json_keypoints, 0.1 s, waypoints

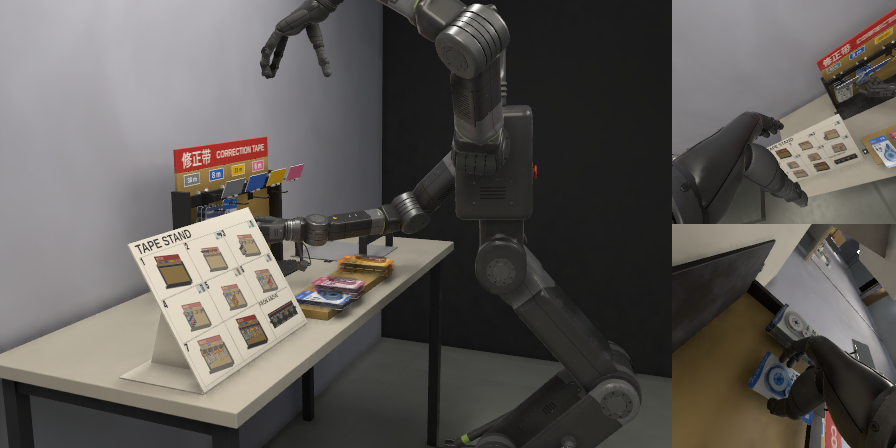R 681 -10 149, 99 -15 6, 15 99 3, 57, tips 14 10 124, 24 82 125, 6 82 125, -10 42 58, -22 42 53. L 370 366 567, 0 0 -100, -100 0 0, 96, tips 15 12 123, 21 -106 124, 4 -106 125, -13 -107 122, -28 -104 102. Base. Camera -78 1749 542, 26 -95 -19, -97 -26 -1
{"right": {"points": [562.9, 8.5, 141.7, 675.4, -47.8, 147.6, 687.1, 28.2, 149.6], "thumb": [14.5, 10.3, 124.4], "index": [23.8, 82.0, 125.4], "middle": [5.8, 82.4, 125.3], "ring": [-10.2, 41.5, 58.2], "little": [-22.3, 41.7, 53.2]}, "left": {"points": [370.3, 366.0, 686.8, 312.0, 365.5, 566.9, 428.0, 365.6, 566.7], "thumb": [15.0, 12.0, 123.1], "index": [21.1, -105.6, 124.2], "middle": [4.0, -106.2, 125.3], "ring": [-12.6, -106.9, 121.5], "little": [-28.2, -104.4, 102.2]}, "base": [0.0, 0.0, 0.000]}

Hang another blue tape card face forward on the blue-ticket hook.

{"right": {"points": [560.9, 8.5, 143.2, 673.3, -48.9, 147.5, 685.4, 28.2, 149.6], "thumb": [15.5, 9.3, 124.3], "index": [23.8, 84.0, 125.4], "middle": [5.8, 83.4, 125.3], "ring": [-10.2, 39.5, 62.2], "little": [-21.2, 39.6, 57.8]}, "left": {"points": [369.5, 365.3, 687.2, 311.6, 365.1, 567.2, 427.6, 365.1, 567.2]}, "base": [-0.3, 0.1, -0.001]}
